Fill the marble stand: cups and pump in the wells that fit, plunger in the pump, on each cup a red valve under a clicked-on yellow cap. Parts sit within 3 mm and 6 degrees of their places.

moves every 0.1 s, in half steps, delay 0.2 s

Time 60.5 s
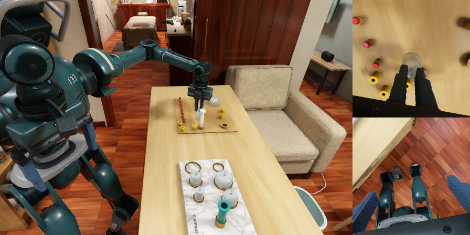C535 R445580322500600500452501412110e392542271 L529636467500600500590500457013e466576505

L506422474500504500500
L508436450500512500500
L512460430502520501500
L514482418502526501500
L515502411500530500500
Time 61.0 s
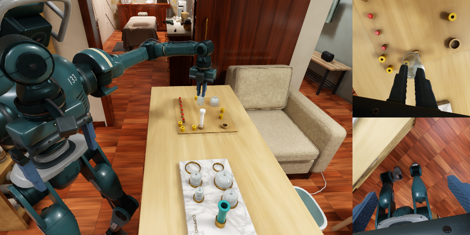C535 R445580322500600500452501412110e392542271 L531612459500600500588500452013e473576500

L515514409500532500500e549504456
L515526409500532500500
L515532411498530499500
L513540411498530499500
L513540411501532498500
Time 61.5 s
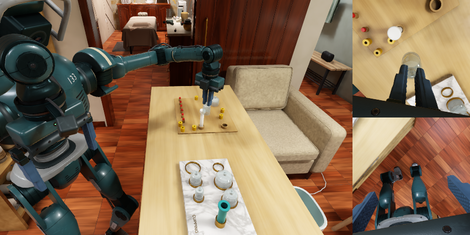C535 R445580322500600500452501412110e392542271 L534614437500600501572501431013e485578490

L515542411501532498500
L515540411500530500500e535514436
L515538411500530500500e535508430
L515536411500530500500
L512532417498528499500
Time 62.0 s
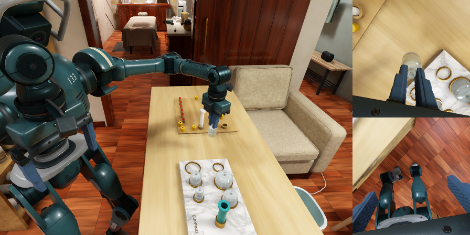C535 R445580322500600500452501412110e392542271 L538627410500600501547501411013e498583469

L511530425498522499500
L511526438501512498500
L508522452501504498500
L506518468
L504514484
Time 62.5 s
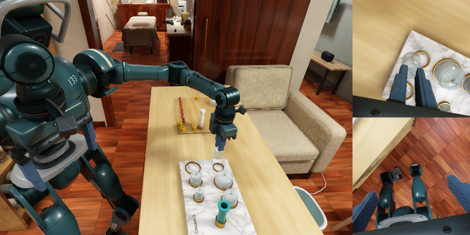C535 R445580322500600500452501412110e392543271 L541635391500600501529501404013e502586454

L502508494
hold
hold
hold
hold
